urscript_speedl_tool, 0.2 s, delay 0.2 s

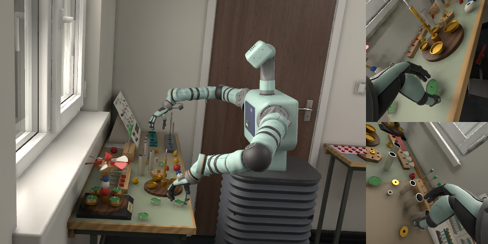R -89 526 2017, 0 100 1, -88 1 -48, 51, tips 13 8 105, 20 71 106, 6 71 105. L 44 663 1419, 0 100 0, 90 0 -43, 46, tips 13 -10 105, 20 -68 105, 5 -68 105. Base. Camera 689, 2 23 97, 100 -9 0

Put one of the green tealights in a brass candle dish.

speedl(in_tool([0.000, 0.000, 0.000, 0.00, 0.00, 0.00]), a=5) # right
rq_move(93) # right
set_thumb([0.000, 0.000, 0.000]) # right
set_index([0.000, 0.000, 0.000]) # right
set_middle([0.000, 0.000, 0.000]) # right
speedl(in_tool([0.000, 0.000, 0.000, 0.00, 0.00, 0.00]), a=5) # left
rq_move(152) # left
set_thumb([0.000, -0.012, 0.000]) # left
set_index([0.000, 0.014, 0.000]) # left
set_middle([0.000, 0.015, 0.000]) # left
set_base([0.000, 0.000, 0.00])
